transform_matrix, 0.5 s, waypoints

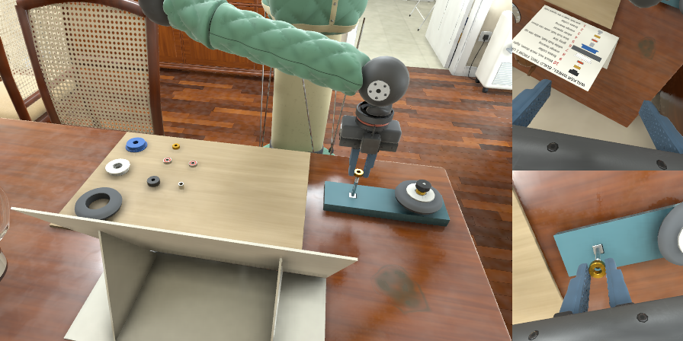R 816 65 98, 0 0 -100, 11 99 0, 20. L 935 76 512, 30 -33 -90, 5 94 -33, 110. Camera 1414 -126 578, -77 -5 -64, -7 100 1
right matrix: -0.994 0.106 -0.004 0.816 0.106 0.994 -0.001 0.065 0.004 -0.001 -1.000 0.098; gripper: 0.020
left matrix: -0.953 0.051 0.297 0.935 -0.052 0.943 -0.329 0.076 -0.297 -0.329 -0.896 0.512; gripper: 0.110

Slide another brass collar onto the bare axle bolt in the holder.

right matrix: -0.994 0.106 -0.003 0.817 0.106 0.994 -0.001 0.065 0.003 -0.001 -1.000 0.085; gripper: 0.014
left matrix: -0.953 0.052 0.298 0.934 -0.052 0.943 -0.329 0.076 -0.298 -0.329 -0.896 0.512
